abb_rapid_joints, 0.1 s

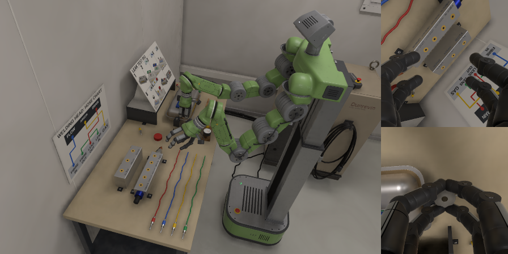R joints -23 36 33 44 120 148 55, 604 20 118, 0 0 -100, 5 100 0, 0, tips 19 -4 145, 18 7 145, -18 7 146, -18 -6 146. L joints 22 31 -1 127 111 159 -47, 561 395 251, 60 24 -76, 51 62 60, 64, tips 18 40 147, 18 -40 147, -18 -39 146, -18 39 146. Torso joints 682. Base. Camera 345 1250 1136, 13 -74 -66, -97 -23 7
T_ROB_R: MoveAbsJ [-22.5,36.0,32.9,44.1,119.8,148.0,55.2], vmax, fine, tool0;
T_ROB_R: g_MoveTo 0.0;
T_ROB_R: Set_thumb [19.4,-3.7,145.1];
T_ROB_R: Set_index [18.4,6.5,145.4];
T_ROB_R: Set_middle [-18.4,6.9,146.4];
T_ROB_R: Set_ring [-18.4,-6.2,146.4];
T_ROB_L: MoveAbsJ [22.4,31.2,-1.0,127.0,110.5,159.0,-47.1], vmax, fine, tool0;
T_ROB_L: g_MoveTo 64.1;
T_ROB_L: Set_thumb [18.4,40.2,146.5];
T_ROB_L: Set_index [18.4,-39.9,146.6];
T_ROB_L: Set_middle [-18.4,-39.3,146.2];
T_ROB_L: Set_ring [-18.4,39.5,146.2];
Set_torso [682.3];
Set_base [0.0,0.0,0.0];

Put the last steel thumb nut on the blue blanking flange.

T_ROB_R: MoveAbsJ [-21.2,37.8,29.7,47.2,115.1,153.7,76.9], vmax, fine, tool0;
T_ROB_R: g_MoveTo 0.3;
T_ROB_R: Set_thumb [18.4,2.1,142.5];
T_ROB_R: Set_index [18.4,-3.8,140.7];
T_ROB_R: Set_middle [-18.4,-6.5,140.3];
T_ROB_R: Set_ring [-18.4,7.7,140.1];
T_ROB_L: g_MoveTo 64.3;
T_ROB_L: Set_thumb [18.4,40.3,146.5];
T_ROB_L: Set_index [18.4,-40.2,146.6];
T_ROB_L: Set_middle [-18.4,-38.9,146.3];
T_ROB_L: Set_ring [-18.4,39.8,146.2];
Set_base [0.0,0.1,0.0];
